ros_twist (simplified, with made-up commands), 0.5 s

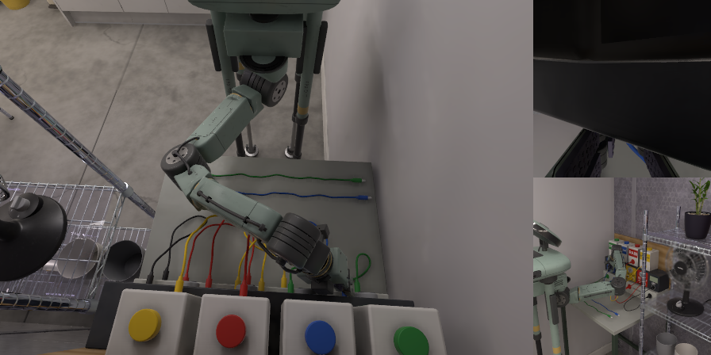R 788 207 137, 17 50 -85, 1 -86 -50, 12. Base. Camera 864 55 802, -45 -4 -89, -6 100 -2

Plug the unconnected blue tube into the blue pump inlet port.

twist: {linear: {x: -0.003, y: -0.002, z: 0.004}, angular: {x: 0.00, y: 0.00, z: 0.01}}
gripper: {position: 0.027}
cmd_vel: {linear: {x: -0.001, y: 0.000}, angular: {z: 0.001}}
